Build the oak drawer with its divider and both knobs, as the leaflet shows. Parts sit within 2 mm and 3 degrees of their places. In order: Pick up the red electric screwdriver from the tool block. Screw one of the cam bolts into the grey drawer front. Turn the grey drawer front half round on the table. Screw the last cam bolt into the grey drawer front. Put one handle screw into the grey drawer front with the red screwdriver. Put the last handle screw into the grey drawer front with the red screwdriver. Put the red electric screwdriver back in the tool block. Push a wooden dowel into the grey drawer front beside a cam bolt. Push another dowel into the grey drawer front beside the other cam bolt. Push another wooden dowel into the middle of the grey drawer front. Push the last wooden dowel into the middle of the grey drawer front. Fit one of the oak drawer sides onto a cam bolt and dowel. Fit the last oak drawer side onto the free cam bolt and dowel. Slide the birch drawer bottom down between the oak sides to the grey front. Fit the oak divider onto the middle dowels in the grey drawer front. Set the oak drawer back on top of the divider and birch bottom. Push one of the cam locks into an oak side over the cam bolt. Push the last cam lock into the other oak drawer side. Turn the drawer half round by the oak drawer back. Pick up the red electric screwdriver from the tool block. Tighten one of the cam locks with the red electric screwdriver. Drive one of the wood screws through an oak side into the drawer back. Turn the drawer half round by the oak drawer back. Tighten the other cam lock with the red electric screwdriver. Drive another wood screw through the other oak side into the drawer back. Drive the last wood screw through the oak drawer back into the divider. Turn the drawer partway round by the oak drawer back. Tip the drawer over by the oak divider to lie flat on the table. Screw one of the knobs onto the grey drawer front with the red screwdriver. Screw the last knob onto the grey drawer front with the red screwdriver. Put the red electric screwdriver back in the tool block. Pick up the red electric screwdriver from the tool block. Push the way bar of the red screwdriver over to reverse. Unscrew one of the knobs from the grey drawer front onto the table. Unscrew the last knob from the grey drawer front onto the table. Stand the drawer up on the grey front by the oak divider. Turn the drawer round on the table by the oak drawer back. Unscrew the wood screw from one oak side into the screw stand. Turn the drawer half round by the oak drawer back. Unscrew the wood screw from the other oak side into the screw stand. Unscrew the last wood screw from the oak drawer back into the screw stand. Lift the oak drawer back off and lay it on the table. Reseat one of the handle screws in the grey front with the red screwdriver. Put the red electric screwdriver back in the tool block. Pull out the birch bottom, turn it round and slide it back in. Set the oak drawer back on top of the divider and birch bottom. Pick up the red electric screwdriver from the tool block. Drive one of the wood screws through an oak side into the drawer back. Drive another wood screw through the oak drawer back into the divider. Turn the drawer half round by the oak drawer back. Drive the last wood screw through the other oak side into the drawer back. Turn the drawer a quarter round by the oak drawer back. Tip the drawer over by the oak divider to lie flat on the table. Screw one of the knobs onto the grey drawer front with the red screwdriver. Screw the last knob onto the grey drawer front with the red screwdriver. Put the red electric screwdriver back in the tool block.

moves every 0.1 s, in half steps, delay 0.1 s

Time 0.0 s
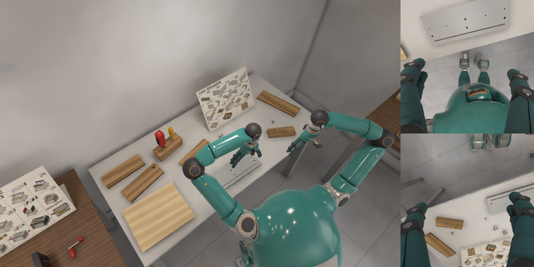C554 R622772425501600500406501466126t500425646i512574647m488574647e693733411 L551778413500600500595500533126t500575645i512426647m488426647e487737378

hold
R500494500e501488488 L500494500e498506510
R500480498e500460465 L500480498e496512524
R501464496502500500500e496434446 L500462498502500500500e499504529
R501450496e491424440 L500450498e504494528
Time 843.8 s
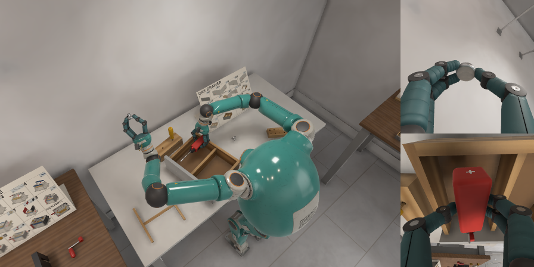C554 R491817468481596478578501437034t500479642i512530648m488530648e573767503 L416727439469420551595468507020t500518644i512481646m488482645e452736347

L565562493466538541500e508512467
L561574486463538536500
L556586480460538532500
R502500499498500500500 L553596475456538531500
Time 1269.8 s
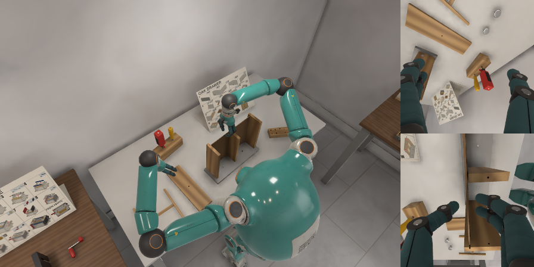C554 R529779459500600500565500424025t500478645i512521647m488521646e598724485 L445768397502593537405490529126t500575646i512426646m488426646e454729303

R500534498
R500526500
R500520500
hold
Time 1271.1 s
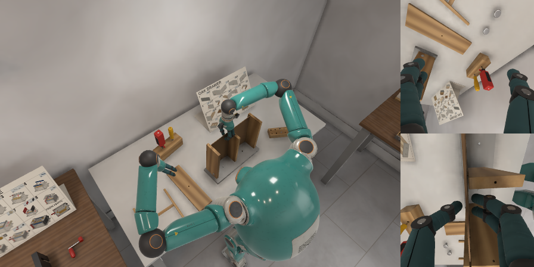C554 R528788459501600500565500424012t500484645i512514647m488514647e597728486 L445768398502593537405490529126t500575646i512426646m488426646e454729303

Rt500504500i500495500m500495500
Rt500504500i500495500m500495500
Rt500504500i500494500m500495500
Rt500504501i500499500m500499500
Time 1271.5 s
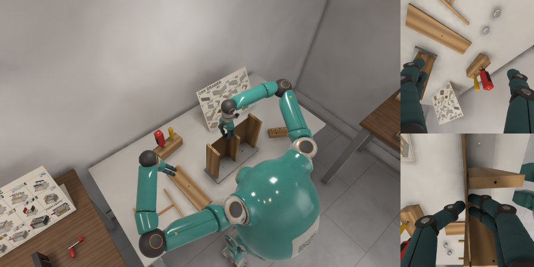C554 R529788459501600500565500424003t500489645i512509647m488508647e597728486 L445768397502593537405490529126t500575646i512426646m488426646e454729303

Rt500501500i500498499m500498499
Rt500516491i500486493m500486493
Rt500530479i500473485m500474485
Rt500538468i500466477m500466477
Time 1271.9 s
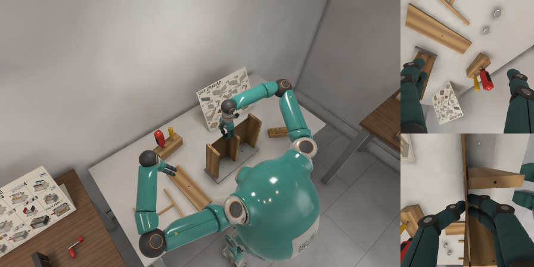C554 R529788459501600500565500424000t500492645i512507647m488507646e597728486 L445768398502593537405490529126t500575646i512426646m488426646e454729303

R500500500t500537470m500467478
Ri500466477m500467478
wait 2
R500496500
R500494500
R500490500
R500488500
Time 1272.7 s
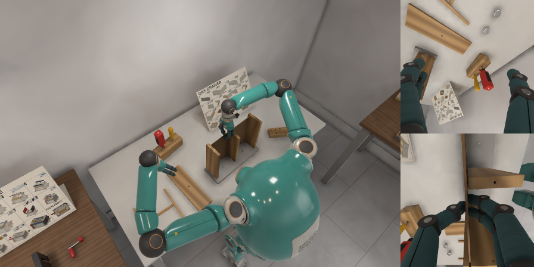C554 R529788459501600500565499424000t500493644i512506646m488506646e597728486 L445768398502593537405490529126t500575646i512426646m488426646e454729303

R500488500
R500488500
R500488500
R500488500
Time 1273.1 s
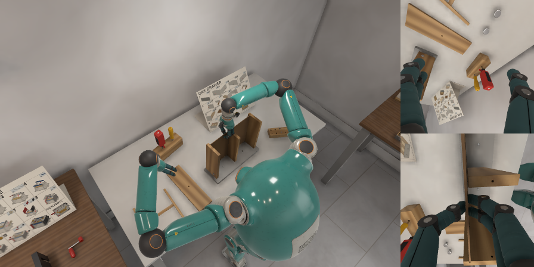C554 R529786459501600500565499424000t500493644i512506646m488506646e597727486 L445768398502593537405490529126t500575646i512426646m488426646e454729303

R500488502
R500490502
R500492500
hold
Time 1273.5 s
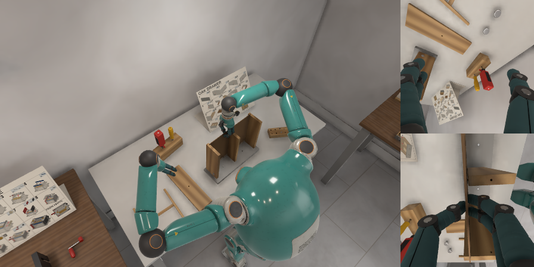C554 R529783459501600500565500424000t500493644i512506646m488506646e598726485 L445768398502593537405490529126t500575646i512426646m488426646e454729303

hold
hold
R500488500
R500474500
R500462500
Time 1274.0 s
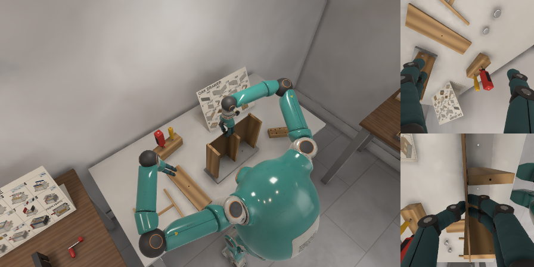C554 R529782459501600500565499424000t500493644i512506646m488506646e598725485 L445768398502593536405490529126t500575646i512426646m488426646e454729303

R500456500
R500454500
R500454500
R500456500
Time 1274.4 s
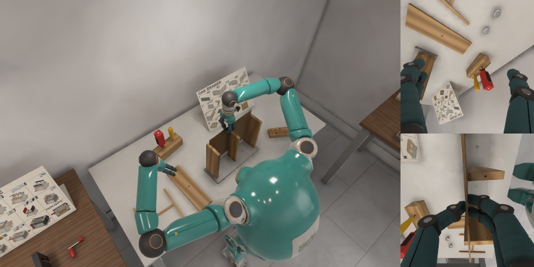C554 R529775459501600500565500424000t500493644i512506646m488506646e598722484 L445768398502593537405490529126t500575646i512426646m488426646e454729303

R498454500
R498454500
R500454500502502500500e501474488
R500456500e501476488
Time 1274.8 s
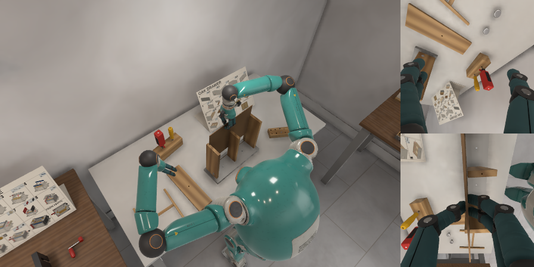C554 R529764459501600500565499424000t500493644i512506646m488506646e598718482 L445768398502593537405490529126t500575646i512426646m488426646e454729303

R500456500e498480489
R500458500e500484490
R500470500e496486491
R500486500
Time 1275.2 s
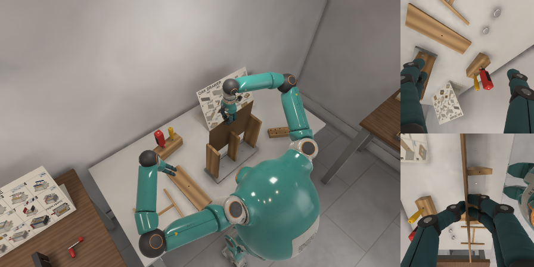C554 R529755459500600501564500424000t500493644i512506646m488506646e598713480 L445767398501593537405490529126t500575646i512426646m488426646e454729303

hold
hold
hold
hold
R498482501
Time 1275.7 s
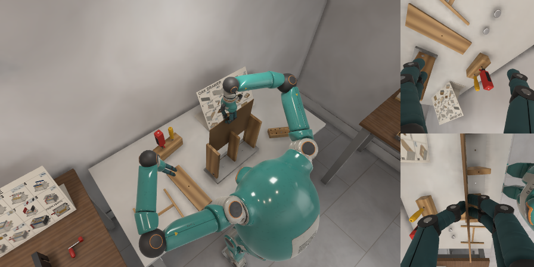C554 R529753459500600500564500424000t500493644i512506646m488506646e597713479 L445768398502593537405490529126t500575646i512426646m488426646e453729303

R498462501
R498446500
R500442498e499470479
R500438500e502460472
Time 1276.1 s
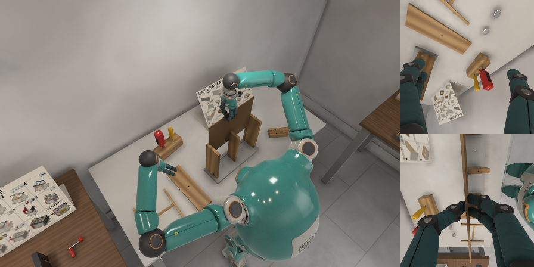C554 R528748459500600500564500424000t500493644i512506646m488506646e597710477 L445768398502593537405490529126t500575646i512426646m488426646e453729303

R500438500e502454466
R500438500e500456465
R500442500e492468471
R500444500e491476475
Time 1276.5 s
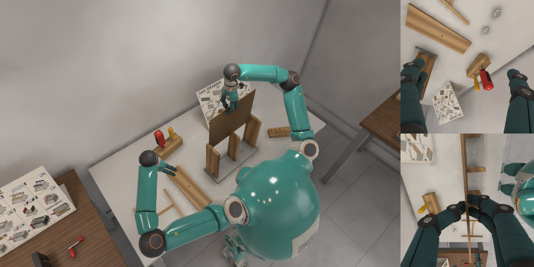C554 R529734459500600500564500424000t500493644i512506646m488506646e597702471 L445768397502593536405490529126t500575646i512426646m488426646e453729303

R500452502e489476475
R500454500e494472472
R500454498e494474472
R500460500e489482477
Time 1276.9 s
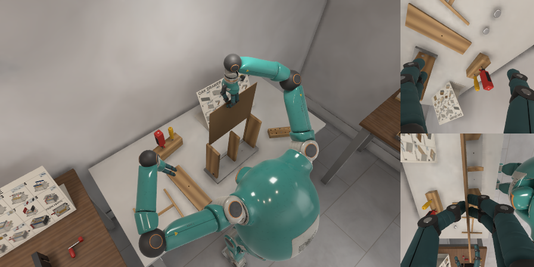C554 R529722459500600500565500424000t500493644i512506646m488506646e595696465 L445767398502593537405490529126t500575646i512426646m488426646e453729303

R498460501e489482475
R500460500e493474468
R500470498e497474469
R502484500e498486481
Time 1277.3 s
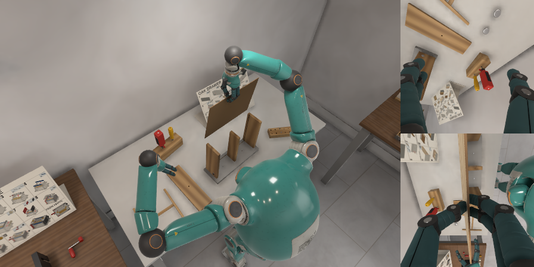C554 R528714459500600500565500424000t500493644i512506646m488506646e593692459 L445767398502593537405490529126t500575646i512426646m488426646e453729303

hold
R500502502
hold
R500498498
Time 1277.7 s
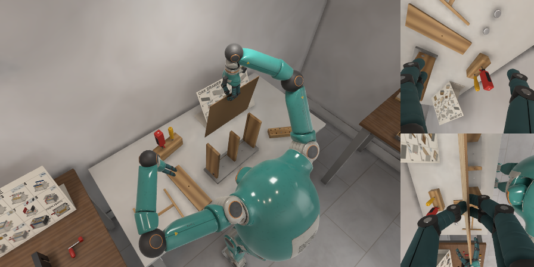C554 R529712459500600500565500424000t500493644i512506646m488506646e593690457 L445768398502593536405490529126t500575646i512426646m488426646e453729303

R503498497500494498500
R503498497500488498500
R505500497500478500500
R508500494500468500500
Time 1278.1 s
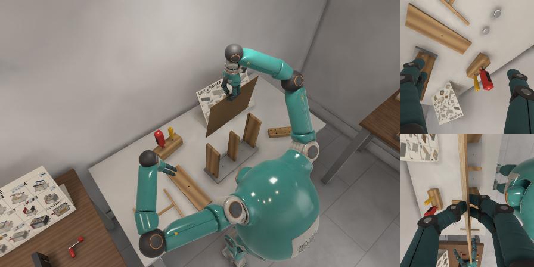C554 R529712458501600500568500427000t500493644i512506646m488506646e593690457 L445768397502593537405490529126t500575646i512426646m488426646e453729303

R510500492500462500500e512498503
R510500492500462500500e515496499
R512498493500462500500e512498503
R512500494500462498500e509502504
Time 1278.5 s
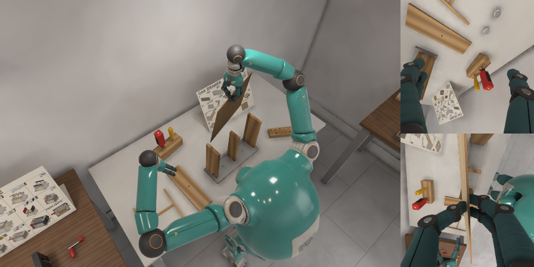C554 R531712457500600500585500447000t500493644i512506646m488506646e596690458 L445767398502593537405490529126t500575646i512426646m488426646e453729303

R511498496500462500500e512500503
R511498496500462500500t500535472i500465476e512500503
R513496497500460500500e512500503
R513498497500460500500e512500503
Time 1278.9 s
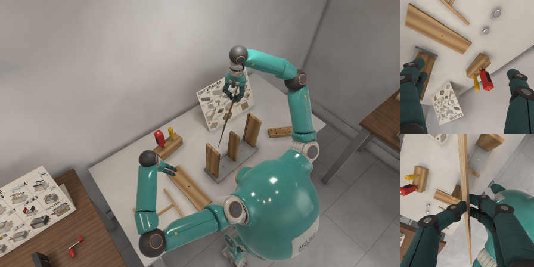C554 R533712456500600500595500469000t500493644i512506646m488506646e598690459 L445768398502593536405490529126t500575646i512426646m488426646e453729303

R513500499500462500500e514500503
R513498499502462500500e512498503
R513496499502462500500e512498503
R512500501500462498500e512500503
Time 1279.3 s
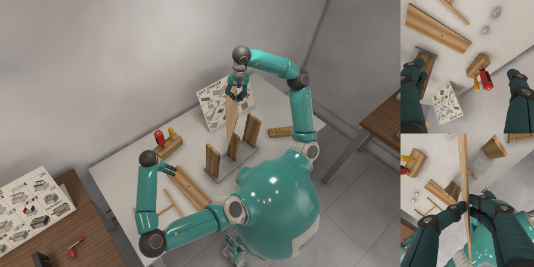C554 R536712456500600500600500502000t500493644i512506646m488506646e601690460 L445767398502593537405490529126t500575646i512426646m488426646e453729303

R512500503500462498500e512502503
R513500505500460500500e514500503
R513498505500460500500e514500501
R512496503500462500500e513498499
